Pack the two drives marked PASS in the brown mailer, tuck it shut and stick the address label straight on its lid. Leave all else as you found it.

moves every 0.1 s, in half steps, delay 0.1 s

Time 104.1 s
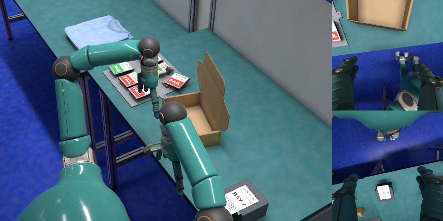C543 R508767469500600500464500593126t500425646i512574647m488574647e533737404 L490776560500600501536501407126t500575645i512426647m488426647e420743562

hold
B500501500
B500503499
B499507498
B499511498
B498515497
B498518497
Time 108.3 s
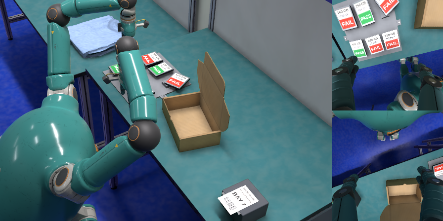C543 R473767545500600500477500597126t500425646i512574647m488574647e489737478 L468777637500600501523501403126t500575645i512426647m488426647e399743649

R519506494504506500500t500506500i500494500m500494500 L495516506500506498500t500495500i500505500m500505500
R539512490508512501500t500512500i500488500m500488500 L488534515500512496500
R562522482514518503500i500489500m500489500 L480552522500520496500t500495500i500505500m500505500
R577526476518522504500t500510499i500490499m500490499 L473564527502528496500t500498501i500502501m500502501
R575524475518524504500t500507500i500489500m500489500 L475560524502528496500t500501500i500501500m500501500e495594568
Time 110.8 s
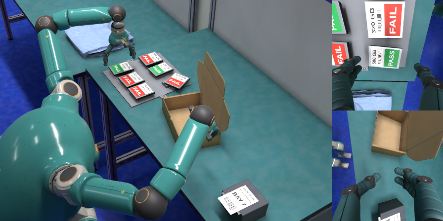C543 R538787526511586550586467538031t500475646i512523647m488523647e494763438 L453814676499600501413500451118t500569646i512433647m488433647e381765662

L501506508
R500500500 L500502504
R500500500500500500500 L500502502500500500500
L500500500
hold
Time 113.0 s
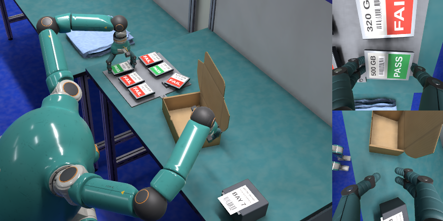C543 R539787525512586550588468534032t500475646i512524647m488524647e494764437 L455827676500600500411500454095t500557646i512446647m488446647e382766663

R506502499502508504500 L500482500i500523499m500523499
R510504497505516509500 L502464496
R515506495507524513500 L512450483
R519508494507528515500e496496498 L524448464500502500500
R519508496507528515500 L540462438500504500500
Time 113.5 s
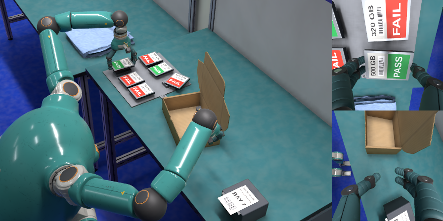C543 R541788525513585551594473520032t500475646i512524647m488524647e494764437 L457819674500600500411500454094t500557646i512446647m488446647e383766663

R518506498509528515500 L553478417500504500500
R516508498508528517500 L558484407500504500500
R516506498506528519500 L558486407498504500500
R516506500506528519500 L558486407498506500500
R514506499506526519500 L558486407498506500500
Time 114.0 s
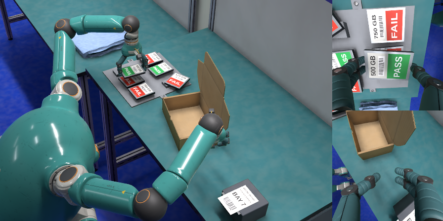C543 R546790524513584553599490491032t500475646i512524647m488524647e494764437 L472813649500600500409500458094t500557646i512446647m488446647e404775671

R512506499506522517500 L558486407500506500500e618538504
R510506499505518513500 L558486407500504500500e620526490
R506502499501512508500 L560484408500504500500e615510477
R502500500 L561488410498506500500e602488466
R500502500500500500500 L563492412498506500500e589472459
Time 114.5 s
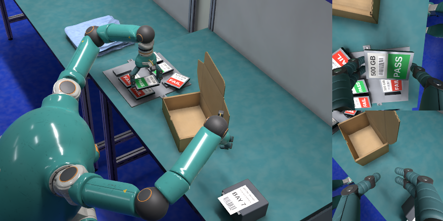C543 R548791524512583554597501477032t500475646i512524647m488524647e495764438 L486809627500600500407500462094t500557646i512446647m488446647e430782670

L565496414500506500500e581464452
L571498417e578462446
L573500419500504498500e576472441
L573502419498506498500e573476437
L573502419498506500500e571482431
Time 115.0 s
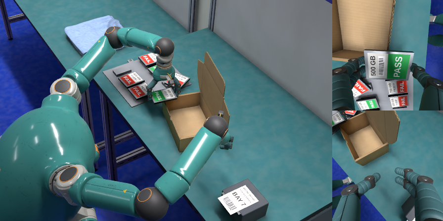C543 R548791524512583554597500478032t500475646i512524647m488524647e495764438 L507809603500600500406500467094t500557646i512446647m488446647e457772653

L573500419498506498500e570486425
L573502419500506498500e566494420
L573502419
L570502423500504500500
L557500437
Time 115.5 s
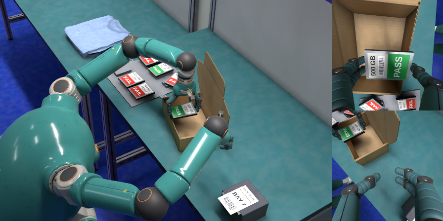C543 R548791524512583554597500478032t500475646i512524647m488524647e495764438 L525809583500600500404500471094t500557646i512446647m488446647e471770635

L539500456500504498500
L523500476
L511500489
L504500496
hold
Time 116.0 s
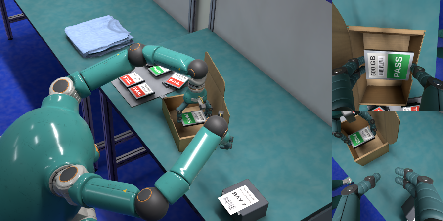C543 R548791524512583554597500478032t500475646i512524647m488524647e495764438 L533809575500600500404500473094t500557646i512446647m488446647e479771621

L500498500
hold
L500500500
L506514503
L512534503
L510562503
L502580502
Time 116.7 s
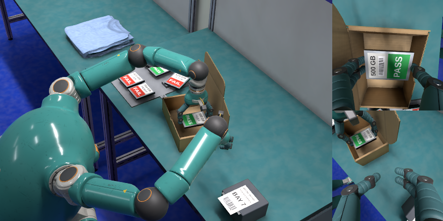C543 R548791524512583554597500478032t500475646i512524647m488524647e495764438 L534812575500600500404500473094t500557646i512446647m488446647e479772622

L498572502
L498550500
L500532498
L500524500t500479500i500516500m500516500
L500514500t500493501i500506501m500506501
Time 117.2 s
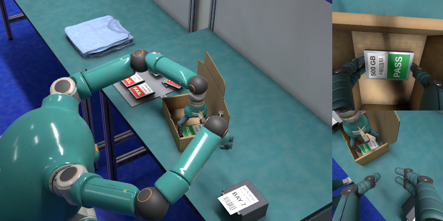C543 R548791524512583554597500478032t500475646i512524647m488524647e495764438 L534828575500600500404500473094t500557646i512446647m488446647e480781625

Lt500501500i500499500m500499500
Lt500502500i500498500m500498500
Lt500502500i500496500m500496500
Lt500503500i500495500m500495500
Lt500504500i500493500m500492500
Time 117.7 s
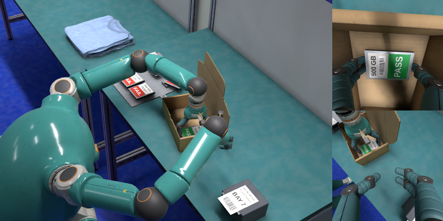C543 R548791524512583554597500478032t500475646i512524647m488524647e495764438 L534829575501600501404501473099t500561645i512444647m488445647e480781625

Lt500502500i500493500m500492500
Li500494499m500493499
L500504500t500499500i500499500m500495499
Lt500499500i500501500m500496499
hold
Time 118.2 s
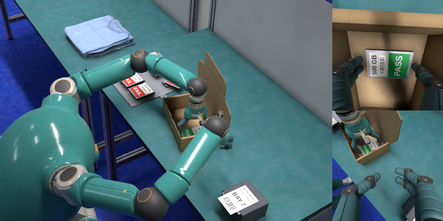C543 R548791524512583554597500478032t500475646i512524647m488524647e495764438 L534829575501600501404501473109t500563645i512437646m488437646e480781625

L500498500i500503500m500501500
L500482500t500498501i500502501m500502501
L500456500t500495501i500504501m500505501
L500424500t500491501i500506501m500507501
L500404504t500502500i500499500m500501500e492446481
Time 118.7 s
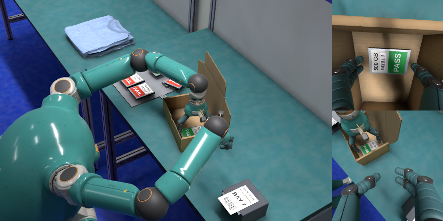C543 R548791524512583554597500478032t500475646i512524647m488524647e495764438 L534823575500600500404500473104t500560646i512440647m488438647e480779625

L491408525500498500500t500501500i500501500m500502500
L483428551500494500500t500505499i500497499m500498499
L474462580500492500500e460468556
R500500502 L468488597500492500500e450480575
L463500605500490500500m500499500e448496581
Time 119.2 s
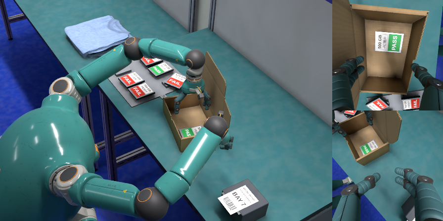C543 R548791524512583554597500478032t500475646i512524647m488524647e495764438 L530806588501600500405501469105t500562646i512440647m488439646e474768629

L463502605500490502500e446508577
L463502605500490502500e443506571
L463502603500490500500
L465502603502490500500
L465504605502490500500t500505500i500495500m500496500
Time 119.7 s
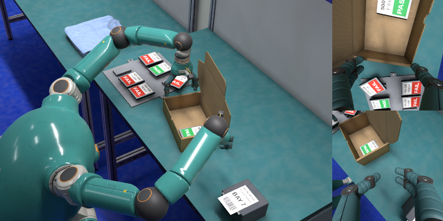C543 R548791524512583554597500478032t500475646i512524647m488524647e495764438 L519806618501600500409500459106t500562645i512439646m488438646e456769652

L465506603500490502500t500506500i500494500m500494500
L467508603500490502500m500495500
L469512603500490500500
L469516605502490500500t500501500e442506532
L469518605502490500500
